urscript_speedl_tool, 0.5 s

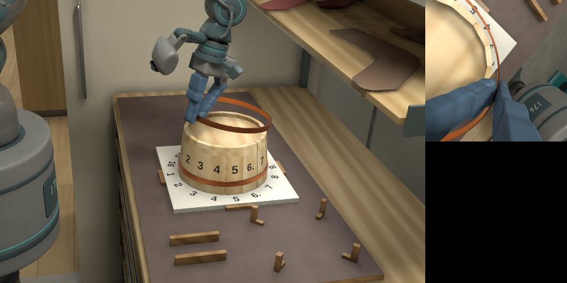R -22 507 1091, -24 96 -17, -78 -30 -56, 2. Base. Camera 701, 2 46 89, 100 -5 0

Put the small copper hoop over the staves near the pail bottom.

speedl(in_tool([0.002, -0.007, 0.078, 0.17, 0.03, -0.01]), a=5)
rq_move(255)
set_base([0.000, 0.000, 0.000])
